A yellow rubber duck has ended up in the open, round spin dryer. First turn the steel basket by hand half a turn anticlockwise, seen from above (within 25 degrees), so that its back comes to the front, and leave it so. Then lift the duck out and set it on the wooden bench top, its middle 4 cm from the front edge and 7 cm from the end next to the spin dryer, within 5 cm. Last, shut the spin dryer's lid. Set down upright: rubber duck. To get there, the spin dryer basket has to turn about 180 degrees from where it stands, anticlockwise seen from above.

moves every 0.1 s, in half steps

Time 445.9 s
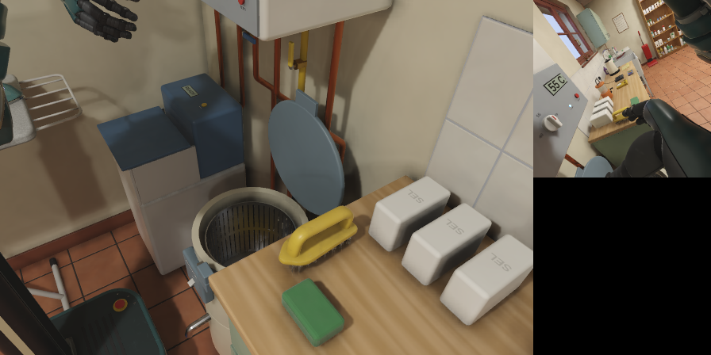C543 R437564437590541516517500401096t515488623i521606624m504606625r487607622l472604602e421498402

R498500498
R496504498502504502500
R494512497507508507500e515508504
R489528495512518515500e535520510
R485544492519530524500e562536513
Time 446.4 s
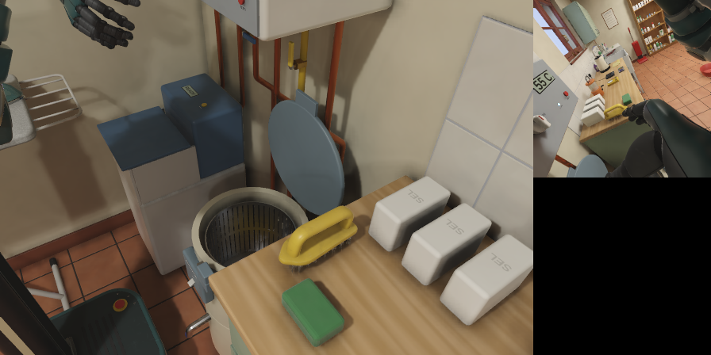C543 R436568436588547510508507401096t515488623i521606624m504606625r487607622l472604602e424500403

R481558488526542531500e588554513
R478568486532548537500e611572504
R476576482535552541500e624590493
R476578480535554543500
R478578480535554543500
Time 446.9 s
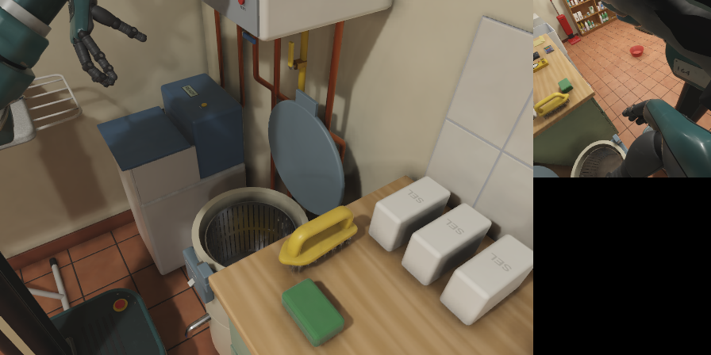C543 R430587432567573493460528413096t515488623i521606624m504606625r487607622l472604602e450517403

R476576480535552543500
R476578480535552543500e587564432
R478578480535554543500
R480580478535554545500
R480580478535552545500
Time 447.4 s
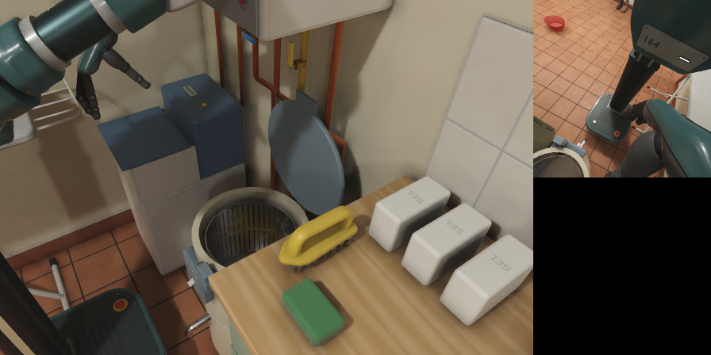C543 R424608427532595495416526452096t515488623i521606624m504606625r487607622l472604602e470532386

R479580476535552543500
R477580476537552542500
R477580476537552542500
R478580478535552543500
R480574486532556539500
